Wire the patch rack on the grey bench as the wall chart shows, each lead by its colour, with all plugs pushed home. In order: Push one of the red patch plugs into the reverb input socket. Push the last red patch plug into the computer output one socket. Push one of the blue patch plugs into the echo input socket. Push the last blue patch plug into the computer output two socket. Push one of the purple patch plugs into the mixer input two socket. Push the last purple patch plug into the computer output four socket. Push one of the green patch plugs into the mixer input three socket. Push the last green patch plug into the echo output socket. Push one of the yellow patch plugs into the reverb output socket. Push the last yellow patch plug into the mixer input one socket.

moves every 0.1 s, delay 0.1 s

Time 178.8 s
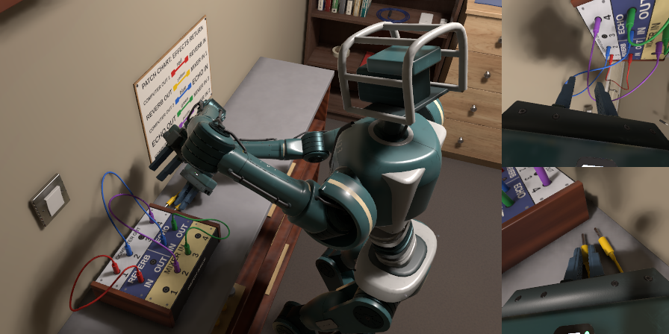C543 R442766485441557443431500572013e550736520 L437710464432557455555500417036e479648421

R497501493 B502493499
R499501496 B501496499
hold
hold
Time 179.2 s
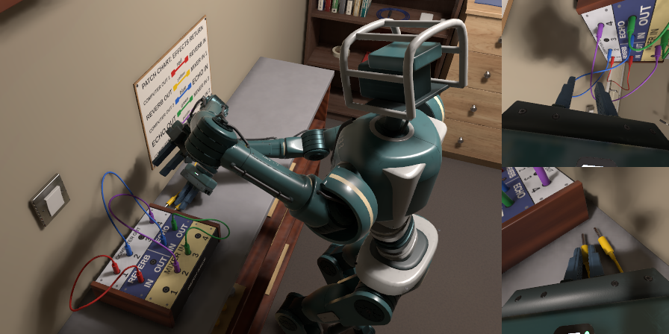C543 R442766485441557444431500573013e550735522 L438710468432557455555500416036e480648424

R500501501
hold
hold
R500484500 L498491491
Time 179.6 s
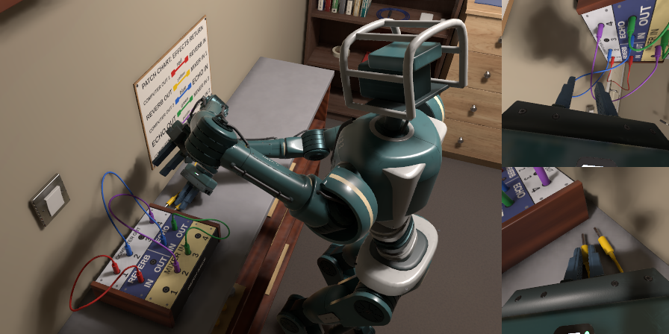C543 R443766485441557444431500573013e550735522 L438710468432557455555500416036e480648424

R500467500 L495482481
R500450499500500501500 L492481467
R501443499499501501500 L490486457
R501438499498501502500 L489490451
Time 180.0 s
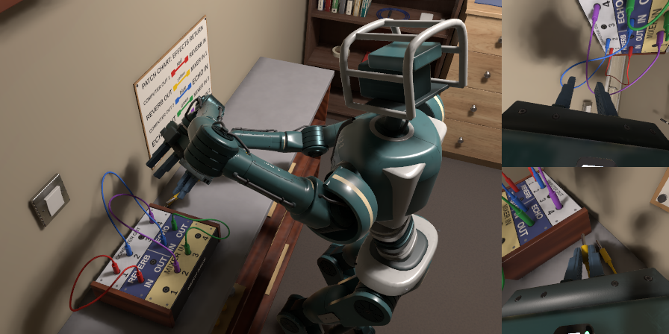C543 R443747485440557444432500573013e549732525 L435703455432558455555500416036e481646409

R501436499497501503500e492482510 L489491449e502514445
R501434499495501505500e492481510 L488492449e501524444
R501433498494501506500 L488493452e503528448
R501433499494501507500 L490493458e504530457
